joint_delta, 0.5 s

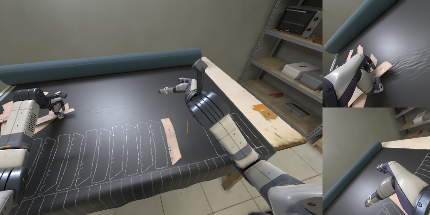R joints 32 28 -25 141 1 -97 120, 536 -160 253, 76 55 -34, 56 -82 -10, 96, tips 15 -12 123, 21 106 124, 4 106 125, -13 107 122, -28 104 102. L joints 54 25 -16 54 26 -67 5, 751 384 17, 0 0 -100, -99 -13 0, 16, tips 18 -26 106, 17 -69 108, 6 -44 65, -9 -41 58, -21 -40 53. Torso joints 689. Base. Head -14 43. Camera 130 -19 536, 71 -17 -68, -23 -97 0

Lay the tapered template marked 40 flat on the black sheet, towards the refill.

R499500500500500500500500 L509502500506501486501485t499495498i501507497m500500501r499499500l500500500
